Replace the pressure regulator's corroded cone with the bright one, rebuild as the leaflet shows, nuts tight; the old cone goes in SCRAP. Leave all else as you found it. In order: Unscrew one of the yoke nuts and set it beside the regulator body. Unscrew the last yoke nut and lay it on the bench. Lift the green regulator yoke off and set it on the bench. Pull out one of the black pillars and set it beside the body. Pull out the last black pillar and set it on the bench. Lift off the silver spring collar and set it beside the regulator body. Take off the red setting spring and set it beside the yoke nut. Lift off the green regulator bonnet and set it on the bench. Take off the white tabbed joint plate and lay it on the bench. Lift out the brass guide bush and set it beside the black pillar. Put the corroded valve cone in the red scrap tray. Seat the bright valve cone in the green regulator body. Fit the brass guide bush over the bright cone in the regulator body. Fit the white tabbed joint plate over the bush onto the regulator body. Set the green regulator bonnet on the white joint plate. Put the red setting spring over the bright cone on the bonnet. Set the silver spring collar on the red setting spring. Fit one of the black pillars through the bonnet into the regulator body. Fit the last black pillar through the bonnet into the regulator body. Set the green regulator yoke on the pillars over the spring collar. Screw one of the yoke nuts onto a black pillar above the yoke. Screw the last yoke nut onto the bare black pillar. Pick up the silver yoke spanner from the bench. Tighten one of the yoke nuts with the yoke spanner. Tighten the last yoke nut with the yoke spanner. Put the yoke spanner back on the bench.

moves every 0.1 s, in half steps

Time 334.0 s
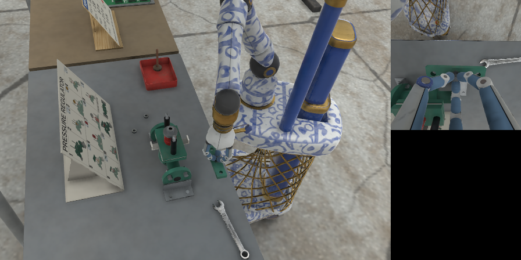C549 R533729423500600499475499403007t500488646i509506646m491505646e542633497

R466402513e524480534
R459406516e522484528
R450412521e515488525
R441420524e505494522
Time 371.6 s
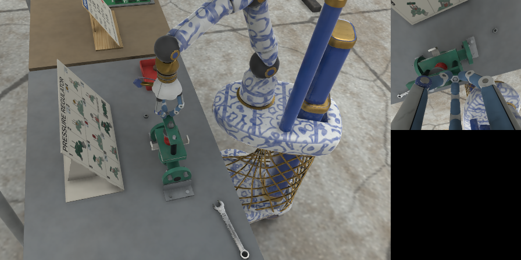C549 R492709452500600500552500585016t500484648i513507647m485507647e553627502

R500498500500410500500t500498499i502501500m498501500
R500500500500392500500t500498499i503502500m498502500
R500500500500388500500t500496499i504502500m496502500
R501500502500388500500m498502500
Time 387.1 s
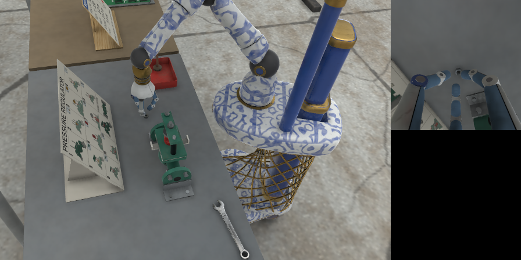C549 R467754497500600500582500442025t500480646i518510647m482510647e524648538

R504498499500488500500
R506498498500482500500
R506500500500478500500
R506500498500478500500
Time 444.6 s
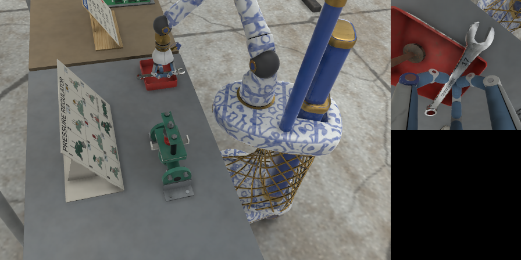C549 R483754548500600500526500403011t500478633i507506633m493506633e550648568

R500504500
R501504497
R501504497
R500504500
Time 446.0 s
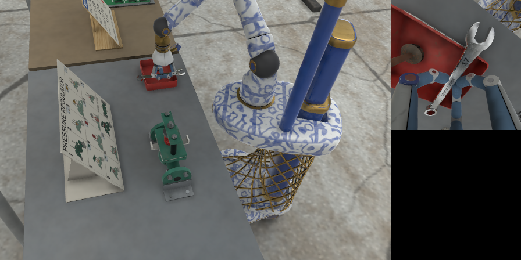C549 R483755548500600500526500403011t500478633i507506633m493506633e549648568

Rt500497499i512505499m488505499
Rt500495500i517508500m483508500
Rt500495500i518508501m483508501
Ri510505501m490505501
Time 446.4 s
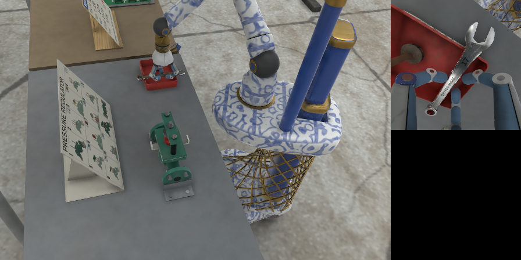C549 R483755548500600500526500403034t500473632i521512632m479512632e549648568

Rt500499500i504502500m496502500
R500500500498500501500
R501500502496500499500i499500500m501500500
R501500502493500498500
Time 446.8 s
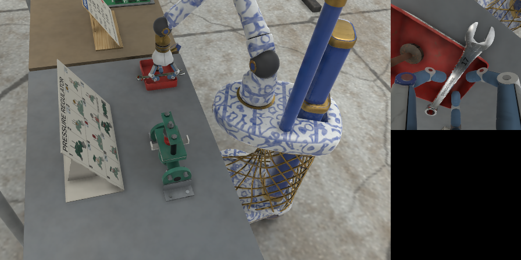C549 R484755548500600498526498403041t500472632i525514632m475514632e549649569

R499500503493500498500
R499502503493502498500
R501502502493502498500
hold
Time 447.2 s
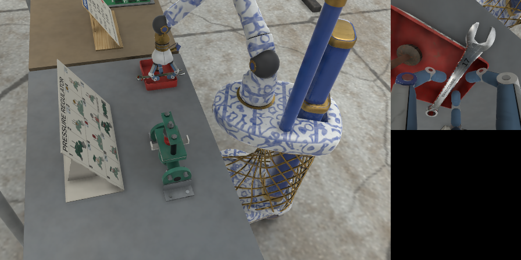C549 R483756548502600493525493404040t500472632i524514632m476514632e550651572

R499500503497500499500
hold
hold
hold
hold
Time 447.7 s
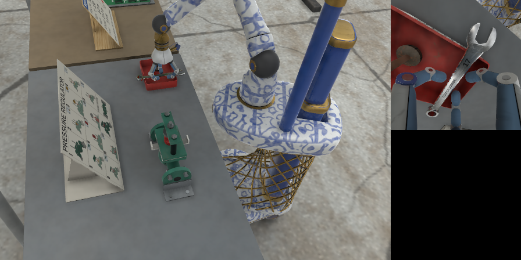C549 R483756549502600492525491404040t500472632i524514632m476514632e550652572

hold
Rt500504500i497498500m504498500
Rt500505500i496497500m504497500
Rm504497500
Rt500503500i496497500m504497500
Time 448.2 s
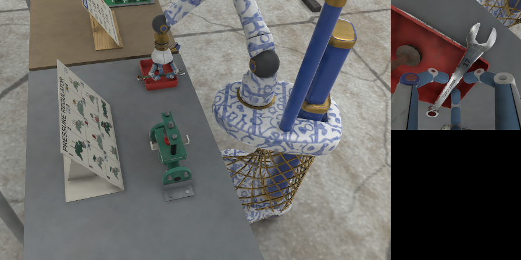C549 R483756549502600492525491404031t500477632i521512632m480511633e550652572

Rt500503500i496498500m504498500
Rt500503500i496498500m504498500
Rt500503500i496498500m504498500
Rt500498500i496497500m504497500
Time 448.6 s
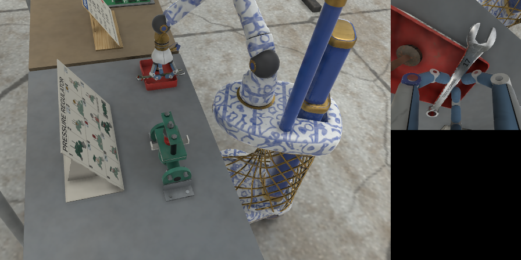C549 R483756549502600492525491404023t500479633i516510633m484510633e550652572

Ri496497500m504497500
Ri496497500m505497500
Ri496497500m505497500
Ri496497500m505497500
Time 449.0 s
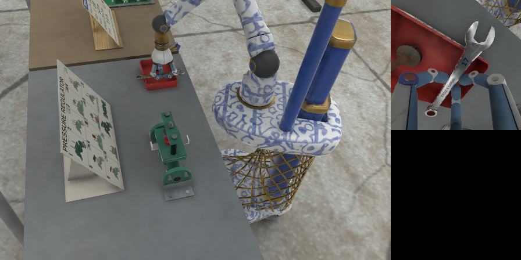C549 R483756549502600492525491404018t500476633i512507633m489507633e550652572

Ri495497500m505497500
Ri495497499m505496499
Ri495497499m505496499
Ri495496499m500499498
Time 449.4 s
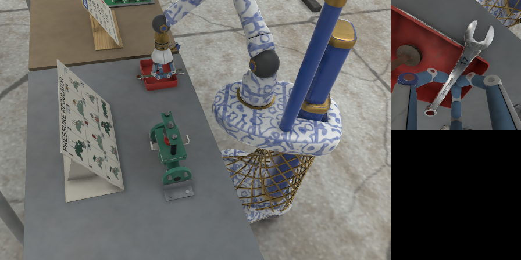C549 R483756549502600492525491404013t500475633i507505633m493505634e550652572

Rt500504499i499499499m501498498
Rt500506498i497497497m504497496
Rt500508497i495496495m507495495
Rt500509496i493495494m508494494
Rm508494494
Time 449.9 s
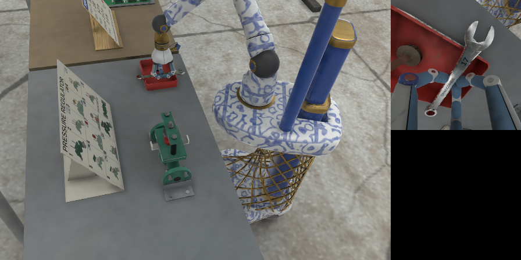C549 R483756549502600492525491404011t500477633i507506633m493505633e550652572

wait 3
R500500500
R500498500
R500494500
R502488499
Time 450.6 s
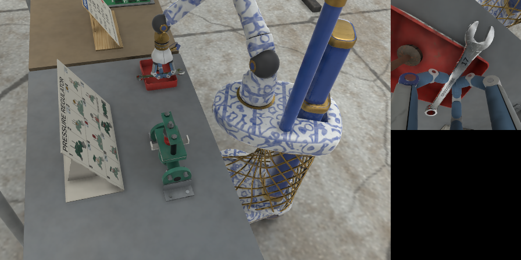C549 R483755549502600492525491404010t500477633i506506632m494505633e550651572

R502486499
R500486500
R498488501
hold
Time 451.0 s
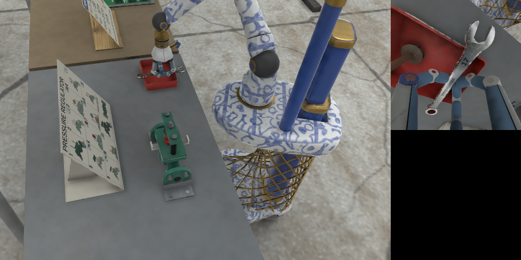C549 R483753549502600492525491404010t500477633i506506632m494505633e551650572

hold
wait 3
R502500499503500501500
R501502497512500504500
R501506497516500505500
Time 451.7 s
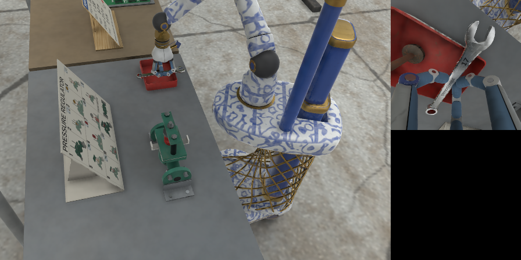C549 R483753549501600495525495403010t500477633i506506632m494505633e551649570

R501508496
R501508497
R502506499
hold
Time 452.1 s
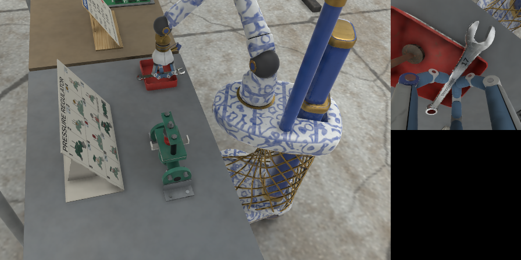C549 R484755548500600499525500403010t500477633i506506632m494505633e550647568

R501502497
R500504500
R500504500
R500504500
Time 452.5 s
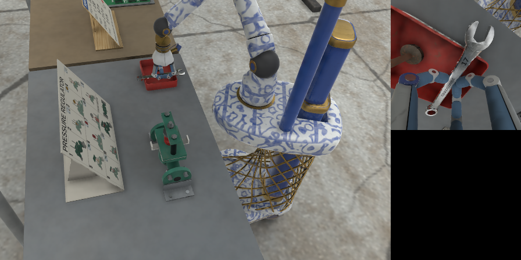C549 R484755548500600499525500403010t500477633i506506632m494505633e549648568

R500498500
R500498500
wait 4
Rt500507497i494495495
Rt500504497i499497496m502497496
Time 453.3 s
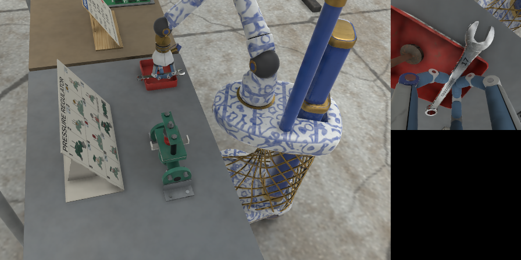C549 R484755548500600499525500403010t500477633i506506632m494505633e549648568

Rt500499499i509503499m491503499
Rt500495499i517508500m483508500
Rt500495500i518508501m482508501
Rm486507501
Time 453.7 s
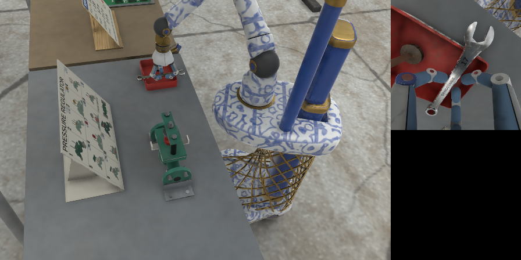C549 R484755548500600499525500403032t500473632i519511632m481511632e549648568

Ri505503500m494503500
Ri501501500
R501500502496500499500
R501502502493500498500m501500500
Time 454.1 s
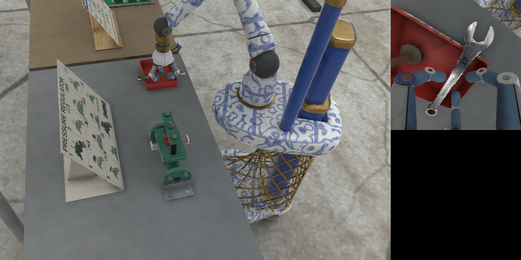C549 R484755548500600498525498403041t500472632i524514632m475514632e549648569

R499502503493500498500
R498500501495500497500
R499500503495500497500
R499500503493500498500
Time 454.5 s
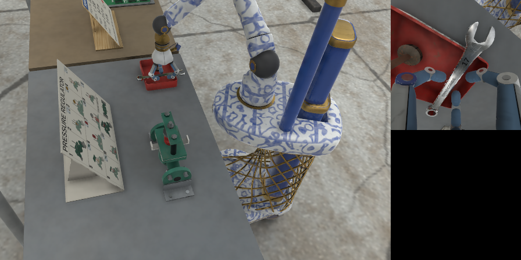C549 R483756548502600494525494403040t500472632i524514632m476514632e549650571

hold
R501500502
hold
hold
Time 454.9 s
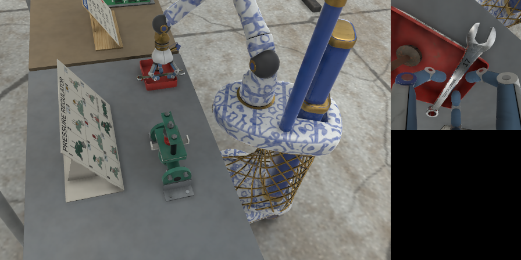C549 R484756549502600492525491404040t500472632i524514632m476514632e550651572

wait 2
Rt500505500i496498500m504497500
hold
Rt500505500i496498500
Rt500503500i496498500m504498500
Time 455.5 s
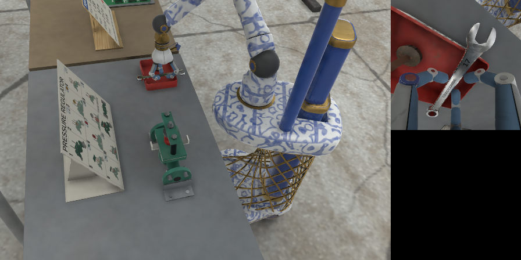C549 R484756549502600492525492404032t500476632i521512632m479512632e550651572

Rt500503500i496497500m504498500
Rt500503500m504498500
Rt500503500i496497500m504498500
Rt500498500i496498500m504497500
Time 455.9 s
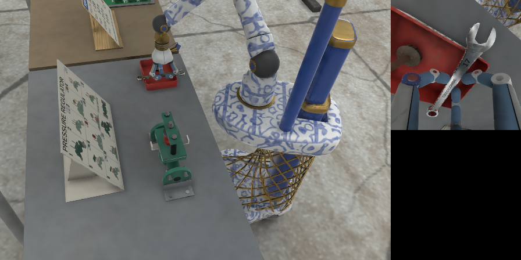C549 R484756549502600492525492404024t500479633i517510632m484510633e550651572

Ri496497500m504497500
Ri496497500m504497500
Ri496497500m504497500
Ri496497500m504497500
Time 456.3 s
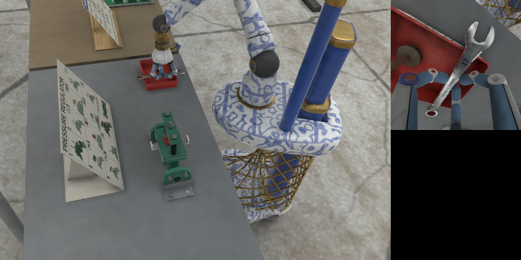C549 R484756549502600492525492404019t500476633i513508633m488508633e550651572

Rt500501500i496497500m505497500
Ri496497500m505497500
Ri495497499m505497499
Ri495497499m505496499
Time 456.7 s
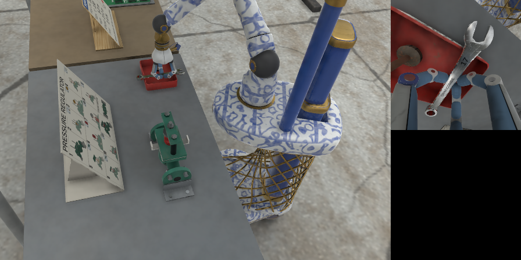C549 R484756549502600492525492404014t500476633i509506633m492506634e550651572

Ri495496499
Rt500505499i499498499m502498498
Rt500507497i496497496m504496495
Rt500509496i494495493m507495493
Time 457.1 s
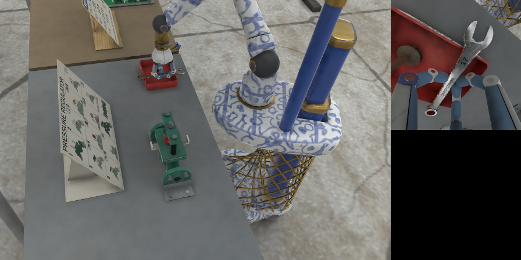C549 R484756549502600492525492404012t500476634i507505633m493505633e550651572

Ri493495494
hold
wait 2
R500500500
R500498500
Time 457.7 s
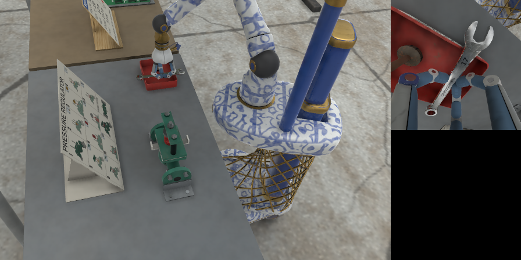C549 R484756549502600492525492404011t500477633i507505633m494505633e550651572

R500494500
R500488500
R500484500
R500486500
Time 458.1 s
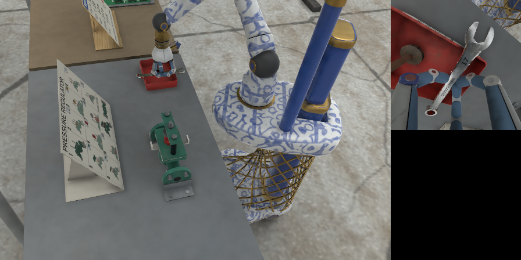C549 R483753549502600492525492404011t500477633i507506633m494505633e551650572

R500488500
hold
hold
hold
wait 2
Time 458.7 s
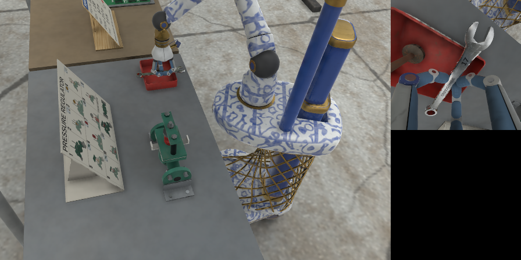C549 R483752549502600492525491404011t500477633i507506633m494505633e551650571

R501502497503500501500
R501504496512500504500
R501506496516500503500
R501506496
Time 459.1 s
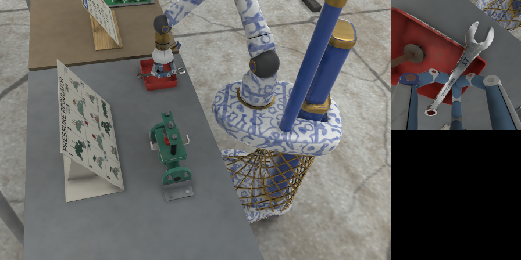C549 R484753548500600499525499403011t500477633i507506633m494505633e550647568

R502506499503500501500
R502506499
R501504497
R501504497
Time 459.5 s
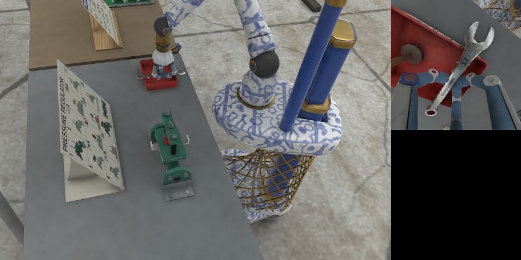C549 R484755548500600499525499403011t500477633i507506633m494505633e549647568

hold
R500502500
R500504500
R500504500
R500498500
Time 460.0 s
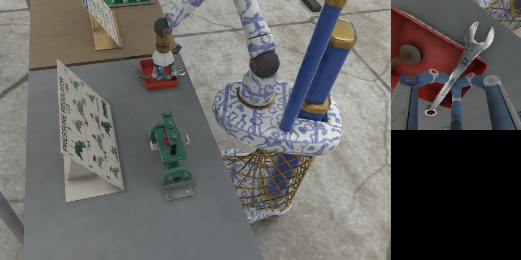C549 R484755548500600499525500403011t500477633i507506633m494505633e549647568

hold
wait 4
R500500500i494495494
Rt500504498i500498497m500498497
Rt500498499i510504499m489505499
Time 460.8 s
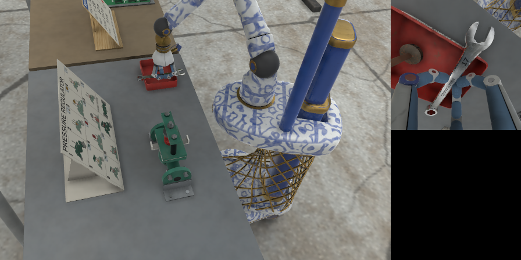C549 R484755548500600499525499403012t500477633i507506632m493506632e549647568

Rt500495500i516508500m483508500
Rt500494501i517508501m482508501
Rt500496500
Ri505502500m495502500
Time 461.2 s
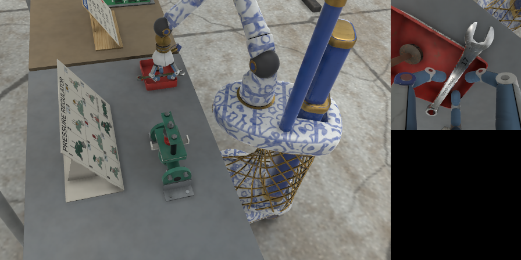C549 R484755548500600499525500403040t500472633i524514633m476514633e549647568

R501500502497500499500t500500499i501500500m499501500
R501500502496500499500
R499500503495500497500
R499500503495500497500
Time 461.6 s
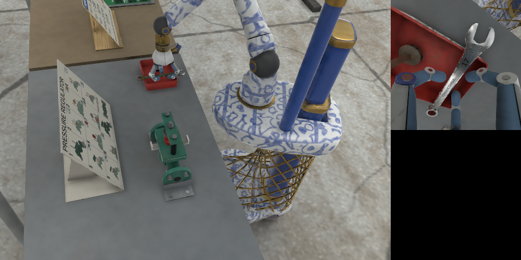C549 R484756548501600496525496403041t500472632i524514632m475514633e549648569

R499500503493500498500
R499500503494500500500
R500502500494500500500
R500502500496500499500
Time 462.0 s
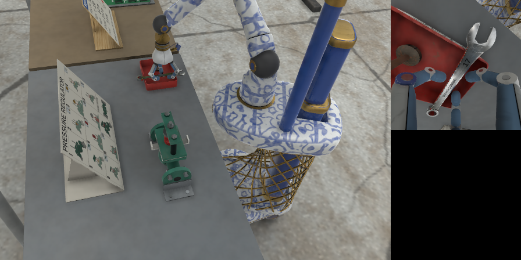C549 R484756548502600492525492404041t500472632i524514632m475514633e550650571

R501500502497500499500
hold
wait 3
Rt500504500i497498500m503498500
Rt500505500i496498500m504497500
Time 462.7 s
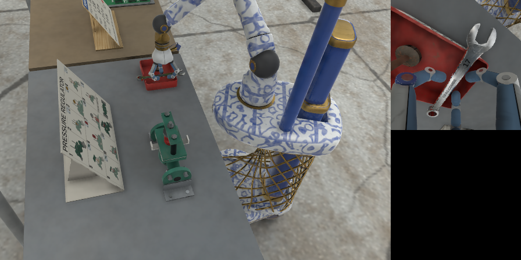C549 R484756549502600491525491404039t500472632i524514632m476514633e550651572

Rt500505500i496498500m504497500
Rt500503500i496498500m505497500
Rt500502500i496498500m505498500
Rt500503500i496497500m505498500
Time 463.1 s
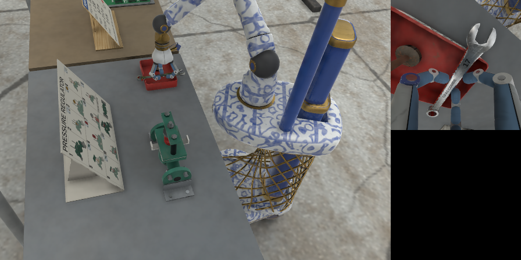C549 R484756549502600491525491404028t500478632i519511633m481511633e550651572

Rt500503500i496497500m505497500
Rt500501500i496497500m504497500
Rt500498500i496497500m505497500
Ri495497500m505497500
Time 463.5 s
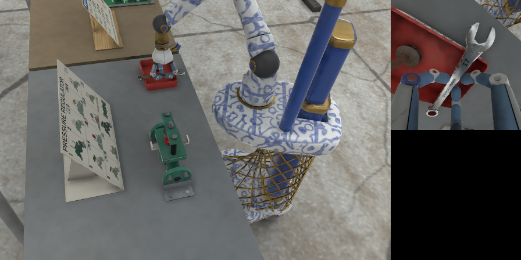C549 R484756549502600491525491404022t500478633i515509633m486509633e550651572

Ri495497500m505497500
Ri495497500m505496500
Ri495497499m505496499
Ri495496499m505496499
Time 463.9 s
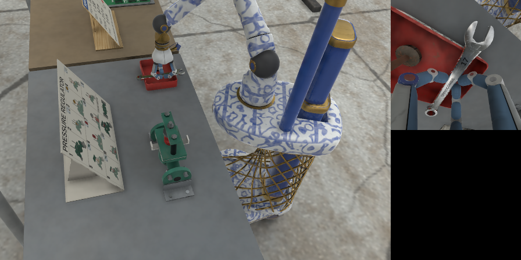C549 R484756549502600491525491404015t500476633i510506633m491506634e550651572

Ri495496499m506496498
Ri495496500
Rt500505499i498498498m502498498
Rt500507497i496497495m504496495
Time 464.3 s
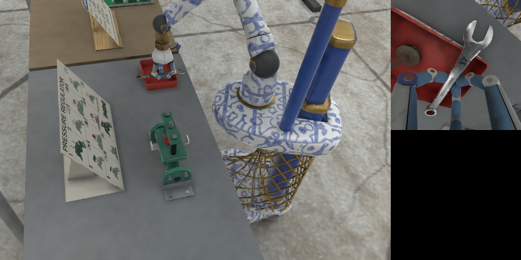C549 R484756549502600491525491404012t500475633i507505634m493505634e550651572

Rt500509496i494496493m507495493
Ri493495494m508494493
hold
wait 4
R500498500
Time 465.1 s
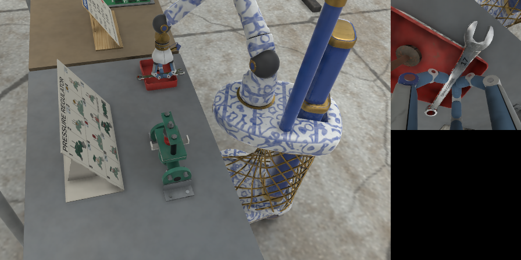C549 R484756549502600491525491404010t500477633i506505632m494505632e550651572

R500494500
R500490500
R500486500
R500486500
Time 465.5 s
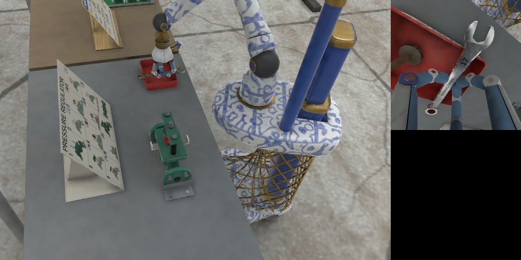C549 R484754549502600491525491404010t500477633i506505632m494505633e551650571

R499486498
hold
hold
hold
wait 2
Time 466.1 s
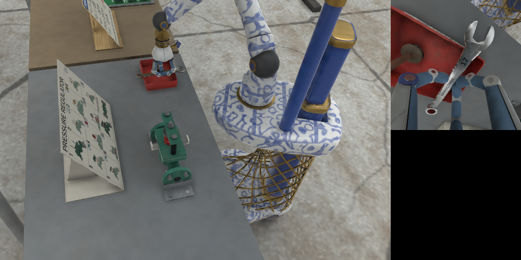C549 R484752548502600491525491404010t500477633i506505632m494505633e551649571

R500500500503500501500
R500502500511500503500
R499506498516500503500
R497506499511500503500
